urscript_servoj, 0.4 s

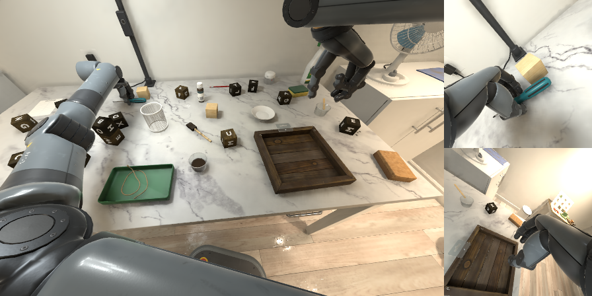R joints 127 60 -97 109 109 -115 146, 510 -158 255, -1 -1 -100, 13 -99 1, 40, tips 17 19 124, 26 75 125, 6 75 125, -13 40 67. L joints 54 60 -30 39 64 -54 2, 695 637 18, 5 2 -100, -95 -32 -6, 26, tips 17 -26 124, 25 -67 124, 6 -68 124, -14 -68 121. Torso joints 442. Base. Head 13 50. Camera 125 17 443, 63 14 -76, 22 -98 0
servoj([2.2224, 1.0466, -1.6881, 1.9011, 1.9029, -2.0102, 2.5492]) # right
rq_move(150) # right
set_thumb([0.017, 0.019, 0.124]) # right
set_index([0.026, 0.075, 0.125]) # right
set_middle([0.006, 0.075, 0.125]) # right
set_ring([-0.013, 0.040, 0.067]) # right
servoj([0.9388, 1.0518, -0.5253, 0.6828, 1.1132, -0.9361, 0.0369]) # left
rq_move(187) # left
set_thumb([0.017, -0.026, 0.124]) # left
set_index([0.025, -0.067, 0.124]) # left
set_middle([0.006, -0.068, 0.124]) # left
set_ring([-0.014, -0.068, 0.121]) # left
set_torso([0.442])
set_base([0.000, 0.000, 0.0000])
set_head([0.2193, 0.8664])

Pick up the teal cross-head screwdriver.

servoj([2.2216, 1.0436, -1.6884, 1.8978, 1.9024, -2.0103, 2.5483]) # right
rq_move(149) # right
set_middle([0.006, 0.076, 0.125]) # right
servoj([0.9416, 1.0468, -0.5272, 0.6728, 1.1146, -0.9318, 0.0314]) # left
rq_move(211) # left
set_thumb([0.016, -0.031, 0.124]) # left
set_index([0.025, -0.063, 0.124]) # left
set_middle([0.006, -0.064, 0.124]) # left
set_ring([-0.014, -0.064, 0.121]) # left
set_base([0.000, 0.000, -0.0001])
